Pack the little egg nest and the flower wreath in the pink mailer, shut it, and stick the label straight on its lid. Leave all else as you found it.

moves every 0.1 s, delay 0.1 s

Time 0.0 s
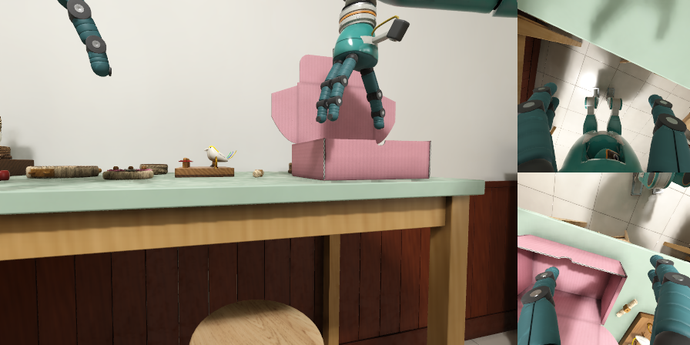C502 R542480357499600500417500445126t500425646i512574647m488574647e599449319 L441472307500600500583500556126t500575645i512426647m488426647e395430250 E466502

hold
R500498500 L500498500
R500494500e500496500 L500494500e499501502
R500488500e500490499 L501488499e499498503
R500483499501500500500e500485499 L500483499e500493503
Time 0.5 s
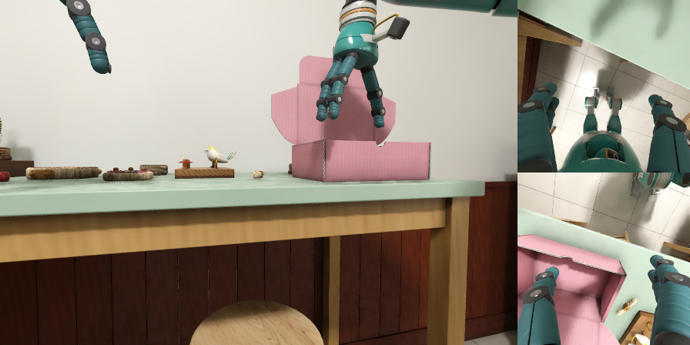C503 R542479357499600500417500445126t500425646i512574647m488574647e599450319 L441472307500600500583500556126t500575645i512426647m488426647e395432250 E466502

R500479499e499483499 L500479500e502490502
R500476500e498482500 L500477500e503488502
R501479500e498481500 L500479500501500501500e502487501
R500481500e499481499 L500481500e502486500
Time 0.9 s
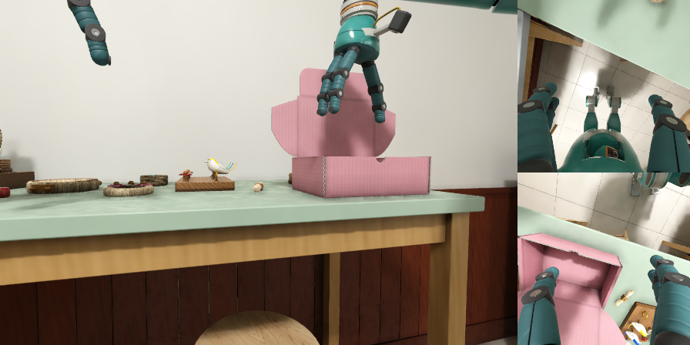C502 R542477356499600501417500445126t500425646i512574647m488574647e599450319 L441469307500600501583500556126t500575645i512426647m488426647e396435251 E466502

R500481500e499480499 L500481500500500500500e502485500
R500480500e499479498 L500480500e503483500
R500479500e500478498 L500480500e503482499
R500478500e500477497 L500479500e503482499
